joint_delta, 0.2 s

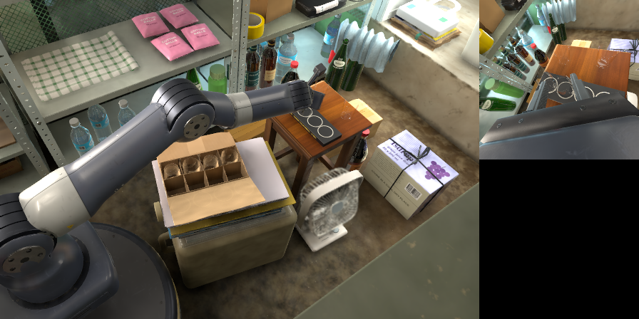R joints 5 78 29 -138 -33 -57, 880 17 524, 71 31 -63, 41 -91 1, 46. Torso joints 132. Base. Camera 149 -454 1298, 42 43 -80, 75 -65 5

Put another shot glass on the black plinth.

R489414637551537491494 B500500500
